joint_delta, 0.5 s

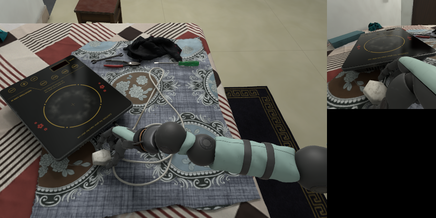R joints 16 15 80 9 -44 60, 611 -176 35, 60 30 -74, 37 -93 -8, 37, tips 15 11 124, 24 81 126, 5 44 74, -11 40 66, -27 38 59. Torso joints 38. Camera 500 118 635, -10 -60 -79, -99 9 6

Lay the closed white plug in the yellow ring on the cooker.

R500500492500508501492t500505500i499494500m500499500r500500499l500500500
